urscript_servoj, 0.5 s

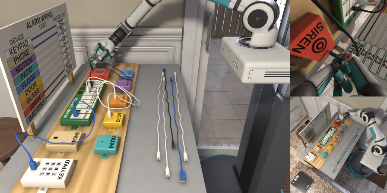R joints 30 63 70 76 54 -88, 788 -195 936, 65 54 -54, 71 -16 69, 16, tips 0 32 88, 4 -4 144, -4 -9 126, -7 1 144, 18 4 104. Torso joints 734. Base. Camera 459 944 1377, 4 -87 -49, -100 -4 -1
servoj([0.5294, 1.1047, 1.2264, 1.3312, 0.9495, -1.5376])
rq_move(229)
set_thumb([0.000, 0.032, 0.088])
set_index([0.004, -0.004, 0.144])
set_middle([-0.004, -0.009, 0.126])
set_ring([-0.007, 0.001, 0.144])
set_little([0.018, 0.004, 0.104])
set_torso([0.734])
set_base([0.000, 0.000, 0.0000])

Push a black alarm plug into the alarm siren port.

servoj([0.4999, 1.0725, 1.2156, 1.1282, 0.8601, -1.3586])
rq_move(219)
set_thumb([0.000, 0.028, 0.100])
set_index([-0.006, 0.002, 0.137])
set_middle([-0.012, -0.016, 0.112])
set_ring([0.005, -0.008, 0.134])
set_little([0.020, 0.007, 0.094])
set_base([0.000, 0.000, -0.0001])
